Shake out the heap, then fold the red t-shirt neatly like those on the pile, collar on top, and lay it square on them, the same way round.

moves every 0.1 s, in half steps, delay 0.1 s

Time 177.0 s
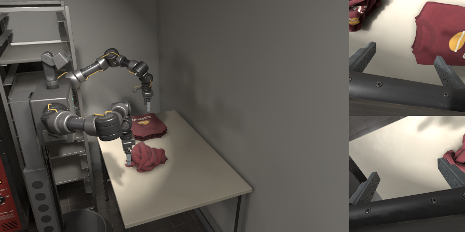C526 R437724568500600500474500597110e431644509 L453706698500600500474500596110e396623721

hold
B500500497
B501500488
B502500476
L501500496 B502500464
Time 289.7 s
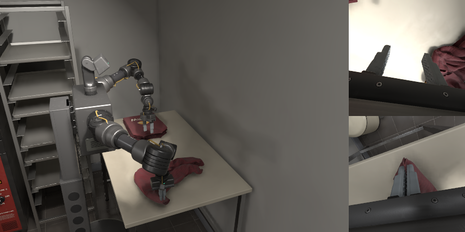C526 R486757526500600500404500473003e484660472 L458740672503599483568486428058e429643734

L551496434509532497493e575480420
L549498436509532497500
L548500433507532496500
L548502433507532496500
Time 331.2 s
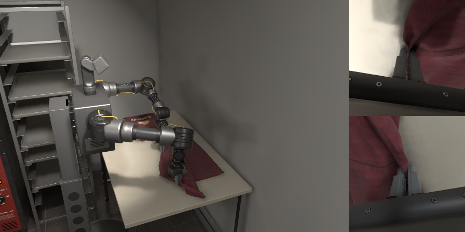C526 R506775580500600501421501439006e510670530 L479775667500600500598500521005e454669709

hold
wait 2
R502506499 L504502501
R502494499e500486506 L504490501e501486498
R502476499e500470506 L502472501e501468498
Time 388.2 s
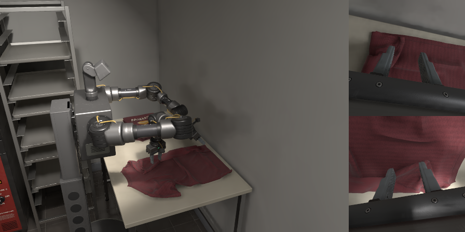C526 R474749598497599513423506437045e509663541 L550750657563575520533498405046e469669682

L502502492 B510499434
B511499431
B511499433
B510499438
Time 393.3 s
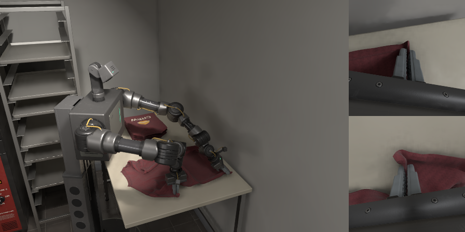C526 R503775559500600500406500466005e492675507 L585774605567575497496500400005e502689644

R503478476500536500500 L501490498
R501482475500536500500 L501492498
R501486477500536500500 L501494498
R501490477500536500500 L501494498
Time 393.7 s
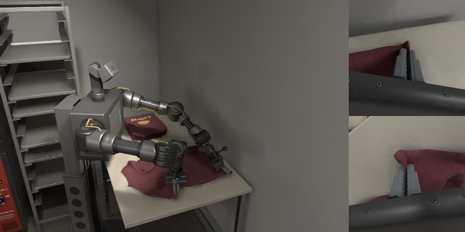C526 R503771554500600500400500494005e490674501 L585773604567575498496500400004e502688644

R499494475499536502500 L501494498
R497498474499536502500
R497500476498536499500 L501498498
R497500476498536499500e493500481 L501496498
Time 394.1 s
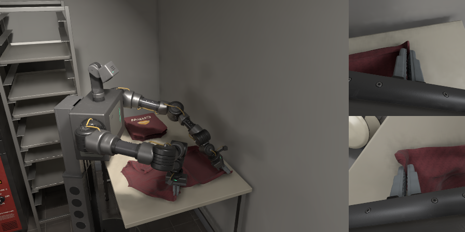C526 R503769548500600500402500521005e488674496 L586772604567575497496500400004e502687644

R494500477500536500500e491498476 L501496498
R492500477500536500500e491502476
R491502474500538500500e489506476 L502498499
R491502476500536500500e489508476
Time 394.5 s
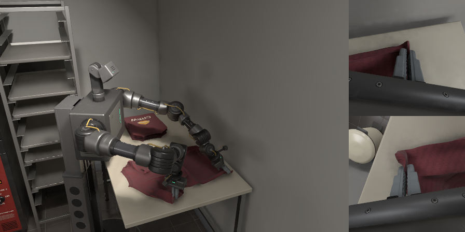C526 R502769543500600500412500547005e487674491 L586771604567575497496500400004e502687644

R493502481500526500500e491500481
R495502488500516500500e495502488
R499498496 L502496501
hold
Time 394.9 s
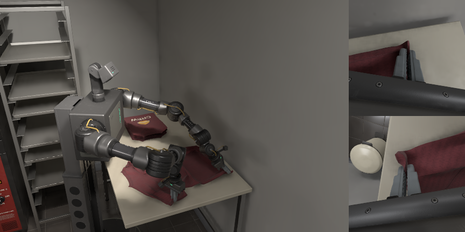C526 R501770539500600500423500564005e485675487 L586771603567575498496500400004e502687644

hold
hold
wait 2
R500500500
R500494500 L500496500
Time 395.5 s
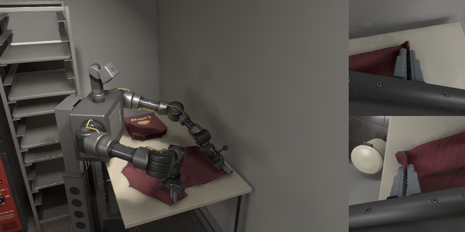C526 R501770539500600500423500564005e485675487 L586771603567575498496500400004e502687644

R498484501502502501500 L499490502500498500500
R496472507 L499482504
R491464514502502501500e501472502 L496478507500498500500
R486460525503502503500 L495476511500496500500
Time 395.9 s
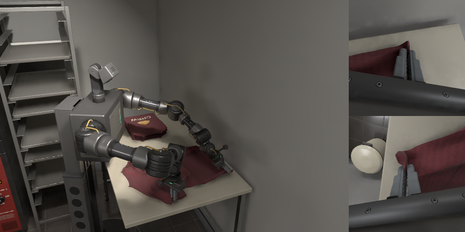C526 R500768539500600501424499565005e484673486 L586770604567575498497500400004e503686645

R481462534503502503500e509454519 L493476515
R475464540503502503500 L492478519499498502500
R471466548504502501500 L492480525499498502500
R466470557504502501500 L490482526500496500500
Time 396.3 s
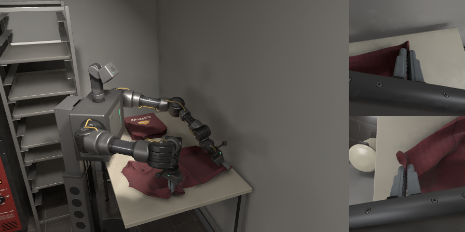C526 R497759545499600503425497566005e486665490 L585765606567575499499500400004e504681649

R464474562503502503500 L489484528
R462478570503502503500 L487486529499498502500
R459482573504502501500 L488490534499496502500
R456486576504502501500 L487494536
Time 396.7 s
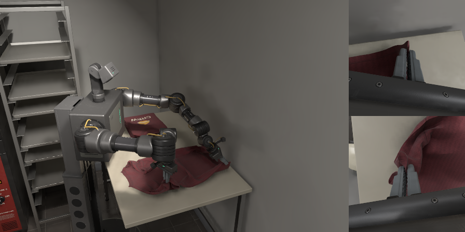C526 R490753557497600506426494567005e489663499 L583761612566575501501500400004e504677656

R453492578503502503500e516496578 L485496535502498501500
R455498578503504503500 L485498535500496500500
R455502580 L485500535499496502500
R455506578504502501500 L485504535
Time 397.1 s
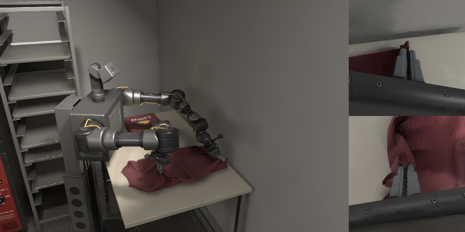C526 R481751574496600508427492568005e493662515 L580760619566575502503500400004e504675664

R456510574504502501500 L488508534500498500500
R458518569504502501500 L488512532500496500500
R461522566506502502500 L487514528
R465526560 L489514528501496502500
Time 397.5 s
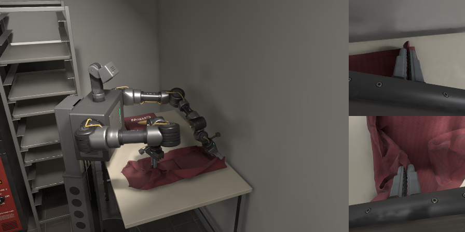C526 R471753591496599510428490569005e494666532 L577761627565576503505500400004e504675670

R468528555504502501500 L489518524
R473532548503502503500e493526550 L492520520500498500500
R478534539504502501500 L492522519500498500500
R483536528504502501500 L493522515500496500500
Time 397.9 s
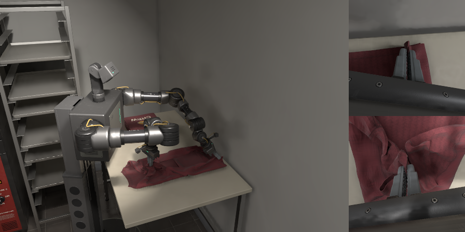C526 R464759605494599513430487570005e493672545 L575765633565576505508500400004e503677674

R488534519504502501500e495546511 L495520509
R493530510504502501500e495546503 L497518503499498502500
R496524505 L500514500
R499516502 L500510500
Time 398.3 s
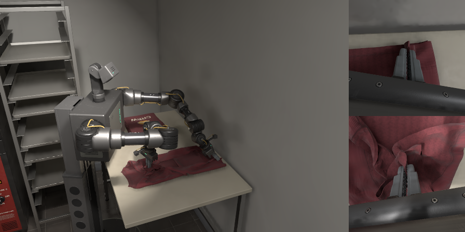C526 R461766610494599515431485570005e492681548 L574769635564576506510500400004e503679675

hold
hold
hold
hold
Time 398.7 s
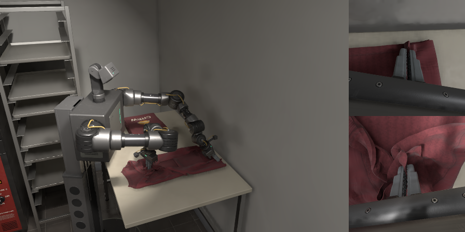C526 R461769610494599516431484570005e492683548 L574771635564577506510500401004e503680675

hold
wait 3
L501500498
hold
hold
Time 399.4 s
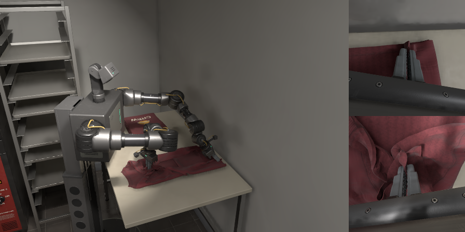C526 R461769610494599516431484570005e492683548 L574771635564577506510500401004e503680675

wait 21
R498502499 L495500509e500492500
R498506501 L492502519e498492512
R499508502 L494504521
R499506502 L496506520
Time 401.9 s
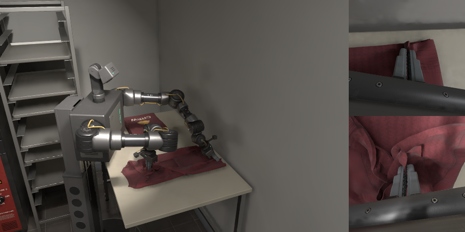C526 R461769610494599516431484570005e492684548 L573771637564577506510500401004e503679676

L498504512
hold
hold
hold
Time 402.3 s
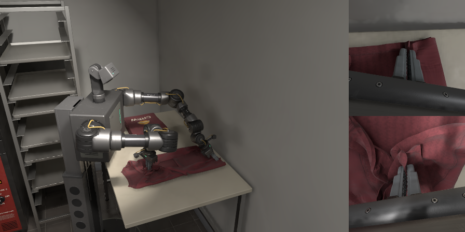C526 R461770610494599516431484570005e492684548 L572772640564577506510500401004e502680678

hold
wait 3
R500500500502500501513 L500498500500500500514
R499498502502500501525 L500496500500500500526
R500496500 L500494500
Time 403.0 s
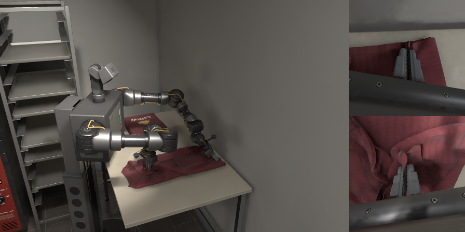C526 R461770610494598516431484570006e492684548 L572772640564577506510500401004e502680678

R500494500 L500494500
R500492500 L500492500
R500488500498500499505 L496488499500500500504
R501472498498496499500 L484478497
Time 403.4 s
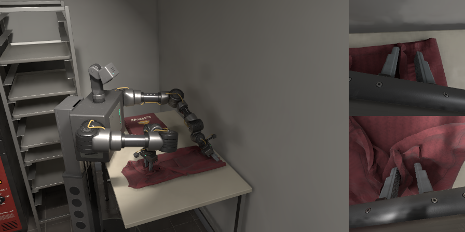C526 R461769610493598516431484570030e492684548 L572771640564577506510500401030e502679679

R503458497499490498506 L468470496500498500506
R511454491499480496500 L460464494496496499500
R517460486498470493500 L461466492492494500500
R517474484499466491500 L471478493489488503500
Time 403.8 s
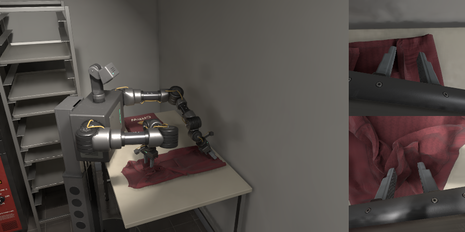C526 R462761609494599515425486565041e493677548 L567765639564577506511498401040e502675682

R515490486499466491500 L483488495484484504500
R518496482499466491500 L488492492482484503500
R520496481497466491500 L488494492480484502500
R523496478497466489500e504476487 L487494494480484502500
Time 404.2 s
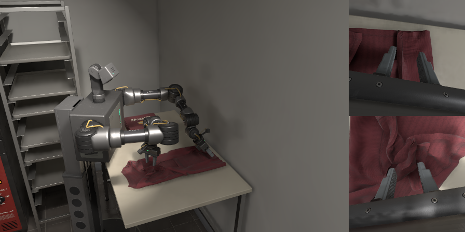C526 R465758606497599513410492544041e493672546 L562761637562578504521488403040e501673685

R525496474499466489500 L487494494482484503500
R528496471499466491500 L488494492482486503500
R529496467499466491503 L488496490480486502503
R533496466499466491500 L492494491480484502500
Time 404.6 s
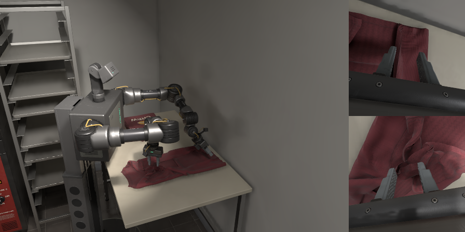C526 R471757601501599511402499519041e494668542 L559760636560580500533475409040e500674688

R534496464497466491500 L492494491482484503500
R537496461497466489500 L490494491482484503500
R540498458499466489500 L491494489482484503500
R541498454499466491500 L493496489483484501500
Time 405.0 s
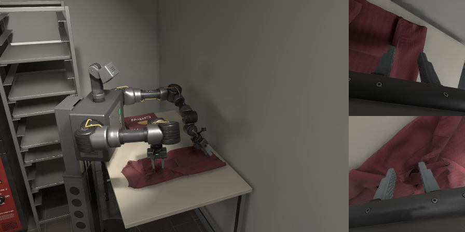C526 R477756594505599510400506497044e494665534 L558759634559581496543465416043e499675691

R544498453499466491500 L493496489481484500500
R546498451499466489500 L495496490480484502500
R549498448499466489500 L495496488482486503500
R550498444497466491500e492488439 L495496488482486503500
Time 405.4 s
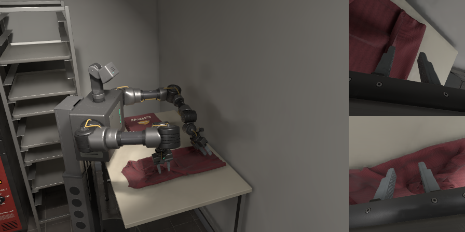C526 R486756584510599511405512471044e494664521 L556758632558581492553455428043e498677693

R551498442497466491500e489490434 L495496488480484502500
R553498443499466491500e486494431 L498496487480484502500
R556498440499466491500e482496430 L498498487482484503500
R559498437499466489500e479496431 L500498485483484501500e501502502
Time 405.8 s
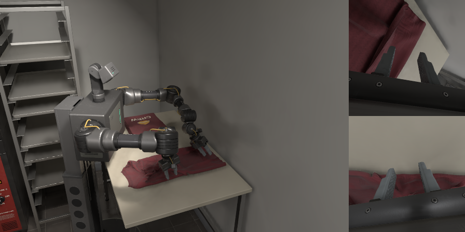C526 R499755570514598513418519445044e491662506 L555757629558581487563446443043e497679694

R560498435499466489503 L500498485483484501503
R563498431499466489500 L501496484480486502500
R560500435499466491500 L500498485482486503500
R547500449498474493500 L502500492487488502500
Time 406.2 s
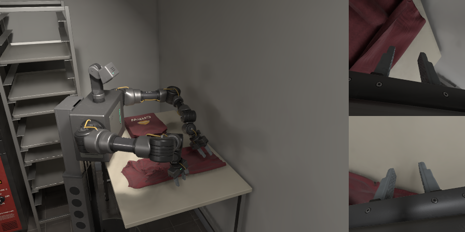C526 R510755558517597515434523429044e486662491 L555757626558580484569441457044e497680695

R531500468499484496500 L502500494491492501500
R515498486499492496500
hold
hold
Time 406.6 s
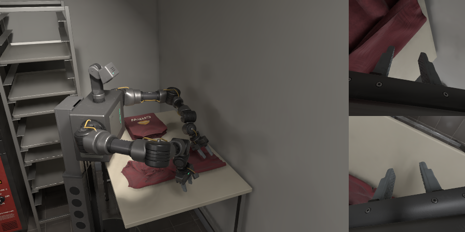C526 R519755548519597517448525418047e483662485 L555757624558579481572439468046e497682695

hold
hold
R500492500e499488502 L500492500e499492502
R500478500e499474502 L500476500e499478502
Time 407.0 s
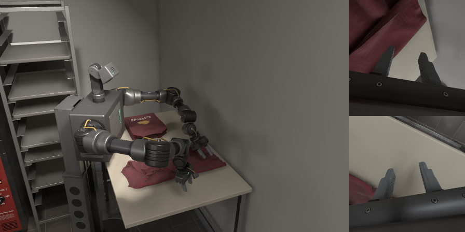C526 R519755548519597517448525418047e483662485 L555757625558579481572439467046e497682695

R498462499e500462500 L500460500e500464500
R498450499e500454500 L498450499e500454500
R498444499e498448499 L498444499e499448502
R500450500e500452500 L500450500e499450502
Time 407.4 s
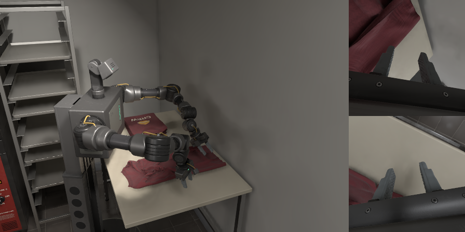C526 R519749548519597517448525418047e483654485 L555750625558579481572439467046e497675695

R500454500e500454500 L500454500e500454500
R500456500e500454500 L500456500e500454500
R500456500e500456500 L500456500e500456500
R500456500e500456500 L501454498e500456500
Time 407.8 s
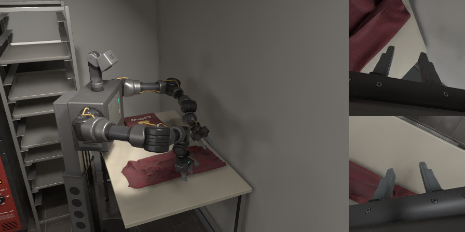C526 R519737548519597517448525418047e483644485 L555738625558579481572439467046e497664695

R498462499e502460501 L498462499e500460500
R500476500e501472502 L500476500e500470500
R500492500 L500492500e500488500
Le500498500
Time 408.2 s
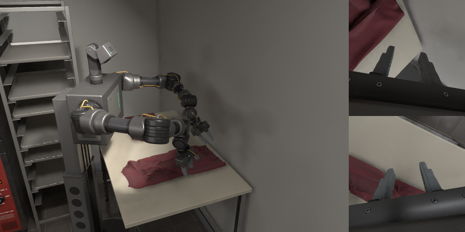C526 R519729548519597517448525418047e483635485 L555731625558579481572439467046e497656695

hold
hold
hold
B500500502
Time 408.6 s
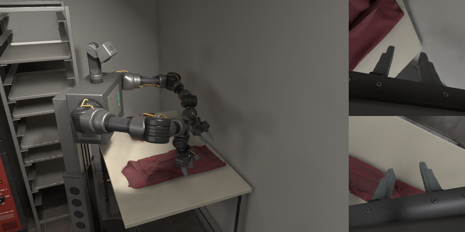C526 R519729548519597517448525418047e483635485 L555730624558579481572439467046e497656695

B500500510
B500500525
R501498504 L501500504 B500500540
L500500508 B500500553
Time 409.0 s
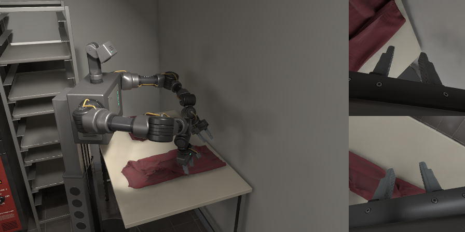C526 R521729554519597519452525416047e487635489 L554730632559579484574439471046e494655698

R500498508 B500500562
B500500568
L498498501 B500500571
B500500570
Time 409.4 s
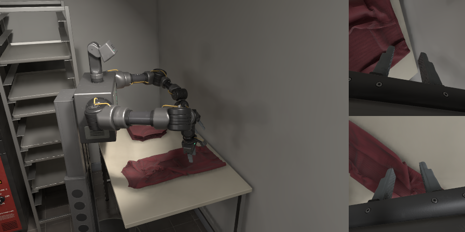C526 R527729582515597521469525408047e505635509 L543730665561579496578439486046e473655716

B500500566
B500500557
L501500498 B500500548
B500500535
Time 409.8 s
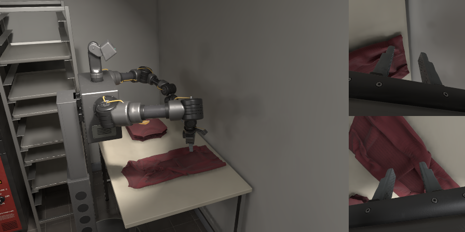C526 R527729606511597523486525404047e520635534 L529730691561579506579439499046e447655731

R501500496 B500500519
R502500494 L502498494
R502500492 L504498493
hold
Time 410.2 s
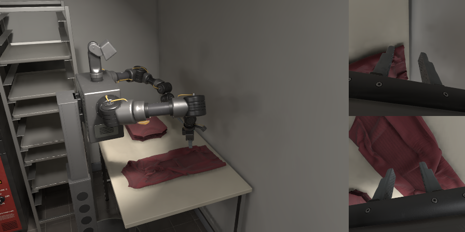C526 R526729615509597524492525403047e524635543 L522730700560579510579439505046e438656735

L500500500
hold
hold
hold
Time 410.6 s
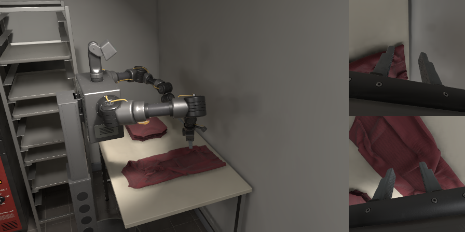C526 R526729615509597524492525403047e523635543 L523730699560579510579439505046e438656734

hold
R515504498501494496500 L504502495494496500500
R530510499501488490500 L506508494487490500500
R544516501502484486500 L511514493481484500500
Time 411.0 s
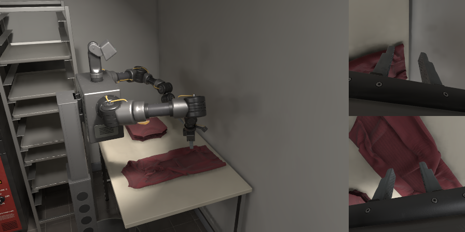C526 R528730614510596525496525403047e523635542 L523731699560580509579439508046e438656734

R554518502503480484500 L514516490477480499500
R556522500501476482500 L516518488475478499500
R556524502502476480500 L517520484473478498500
R553524504504476480500 L519522487473478498500
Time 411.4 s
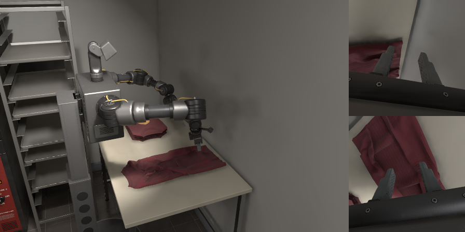C526 R539734614518594528514526404047e524638541 L526735696559581504576443530046e439660733

R551524505504476480500 L518526489473478498500
R546528506504478480500 L520526489475480499500
R546530508504478480500e502522501 L521526487475480501500
R546530508504476480500 L521528487473478500500
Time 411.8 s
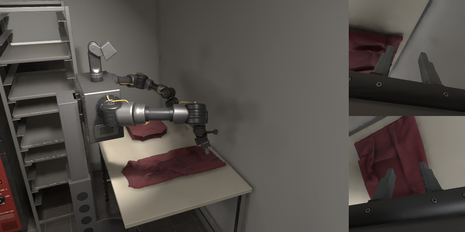C526 R550740616526590534534525409047e524643540 L530740694559581498569450552046e440667731

R546530508502476480500 L522530488473478498500
R541530508502478480500 L522532488475480499500
R539532510504476480503 L522532488475480499500
R539534510504476480500e497542497 L524532489475478499500
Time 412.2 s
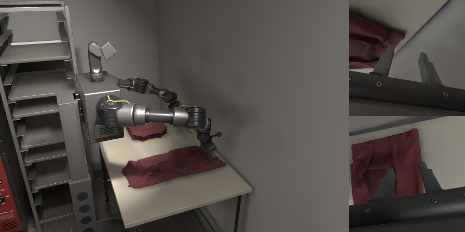C526 R559746617532586540550520416047e524649540 L535746691560580493561461569046e441674727

R539536510504476480500e495550496 L524534489473478498500
R536536511504476480500e493554496 L525536487473478498500
R534536511503478482500 L524536489475478499500
R532536512504478480500 L526534489475478499500
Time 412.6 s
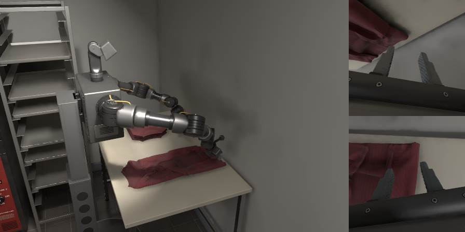C526 R567753619535580548567513427050e523659540 L540754689562578487548476584046e442682722

R532536512502476480500 L528536490473478498500
R530538511501476482500e487550515 L526536489473480498500
R529540513503478482500e484560518 L529538488477480499500
R530552518504488489500 L535550488485486500500
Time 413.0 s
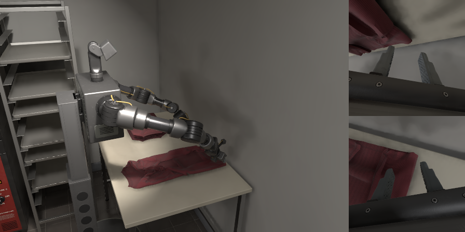C526 R575763622537574556582503442050e521669544 L547762686565574482532495595046e444689714

R527558527502496494500 L540560485
R520552525 L533552489
R509532517 L520530496500500500500
R503512509 L508512500
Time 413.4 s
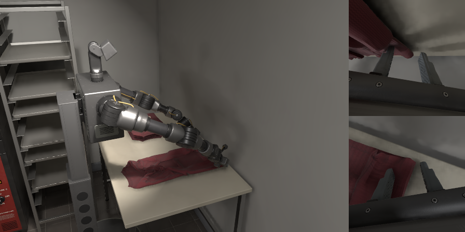C526 R580773626538572558584500446050e515682554 L553773684565573481528500596046e452693697

R497506503
L502504501
hold
hold
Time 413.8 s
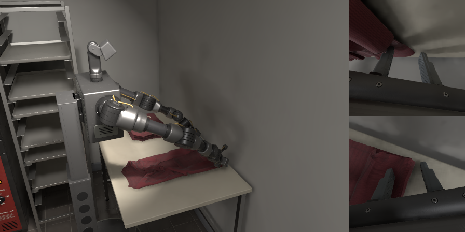C526 R580774628538571559584500445049e514685557 L554774684566573481528500596046e454693692

hold
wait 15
R498506501499500502488 L501504498502500501488
R495506503499500502475 L499504496502500501477
R495506503 L499504496
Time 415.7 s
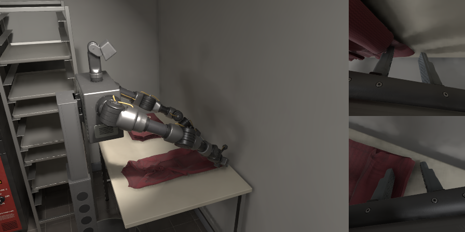C526 R580774628538571559584500445049e514685557 L554774684566573481528500596046e454693692

R495506503498500499468 L499504498500500500469
R498506501 L499504498
R496506501498500501492 L499504498502500501493
R496506501498500501493 L499504496502500501494
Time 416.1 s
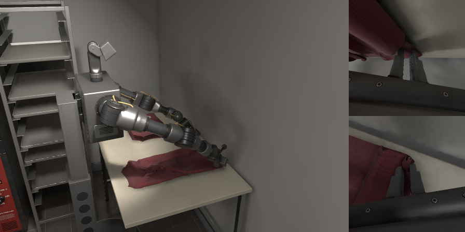C526 R579774629538571559584500446013e514684557 L554774682566573481528500596012e453693693

R495506503 L499504496
hold
L498504499499500502500
hold
